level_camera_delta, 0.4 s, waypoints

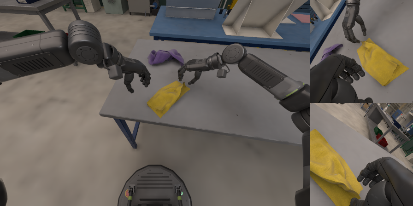R 160 402 428, -18 98 8, -89 -20 41, 35, tips 15 22 124, 21 72 125, 4 72 125, -13 73 122, -28 74 109. L -64 325 309, 0 100 0, -81 0 -58, 46, tips 15 -16 124, 21 -77 125, 4 -78 126, -13 -78 122, -28 -80 109. Base. Head 0 46. Camera 462, 0 82 58, 100 0 0

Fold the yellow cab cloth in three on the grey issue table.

R510481480497529497504t500498500i500502500m500502500r500503500l500501500 L500500500500500500501t500499500i500500500m500500500r500500500l500500500 B500500500
